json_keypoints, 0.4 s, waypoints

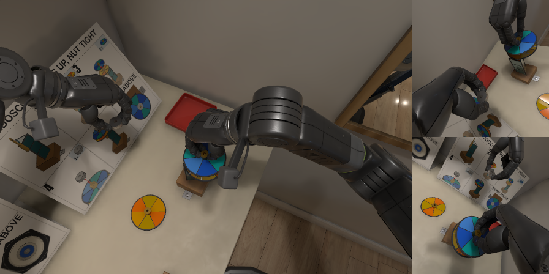R 472 -35 206, 0 -1 -100, 79 61 0, 9, tips 15 36 124, 24 61 125, 7 59 126, -10 40 60, -21 40 54. L 597 124 243, 0 0 -100, -26 96 0, 18, tips 15 -31 124, 23 -64 125, 6 -63 125, -10 -43 56, -22 -42 51. Base. Camera 256 49 691, 46 -18 -87, -37 -93 -1
{"right": {"points": [472.4, -34.3, 325.9, 460.6, -43.9, 206.0, 483.7, -25.9, 205.9], "thumb": [15.4, 35.9, 124.4], "index": [24.0, 61.2, 125.3], "middle": [6.6, 59.1, 125.5], "ring": [-9.8, 40.2, 60.1], "little": [-21.1, 39.8, 54.3]}, "left": {"points": [597.4, 123.9, 363.2, 592.3, 142.4, 243.2, 602.4, 105.7, 243.1], "thumb": [15.5, -30.5, 124.0], "index": [23.2, -64.1, 124.9], "middle": [6.3, -63.1, 124.5], "ring": [-9.9, -42.8, 56.0], "little": [-22.0, -42.0, 50.6]}, "base": [0.0, 0.0, 0.000]}

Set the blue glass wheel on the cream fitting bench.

{"right": {"points": [476.7, -45.5, 360.5, 468.7, -52.2, 240.6, 484.4, -40.0, 240.5], "thumb": [16.9, 50.6, 119.5], "index": [22.7, 54.1, 123.0], "middle": [6.2, 52.3, 122.4], "ring": [-9.8, 40.7, 57.5], "little": [-21.2, 40.8, 51.9]}, "left": {"points": [597.3, 123.9, 362.8, 594.2, 135.3, 242.9, 600.3, 113.0, 242.8], "thumb": [16.0, -43.6, 120.1], "index": [22.3, -57.5, 123.0], "middle": [5.9, -58.2, 122.8], "ring": [-10.0, -43.0, 56.0], "little": [-21.6, -42.0, 50.5]}, "base": [0.1, -0.3, -0.001]}
